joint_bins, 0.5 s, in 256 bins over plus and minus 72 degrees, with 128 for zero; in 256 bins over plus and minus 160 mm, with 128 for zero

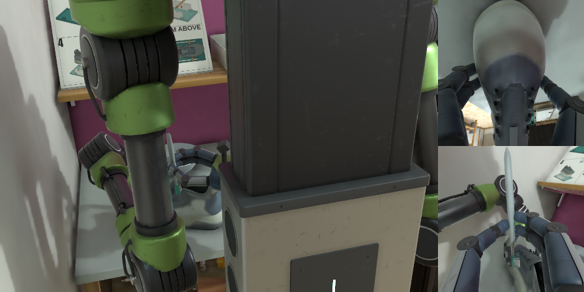R joints -36 -23 128 76 -67 3, 314 143 978, 48 88 8, 83 -48 28, 4, tips 0 -10 145, 12 12 145, -12 11 146. L joints 16 -11 123 40 -79 156, 436 199 810, 1 -37 -93, 94 -31 14, 82, tips 0 49 145, 12 -53 146, -12 -48 146. Torso joints 547. Base. Camera -625 241 1458, 89 -19 -42, -23 -97 -5

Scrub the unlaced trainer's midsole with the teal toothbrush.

138 144 125 113 131 141 0 128 128 128 128 128 128 128 128 128 128 128 128 128 128 128 136 128 128 128 128 128 128 128 128 128 128 128 128 128
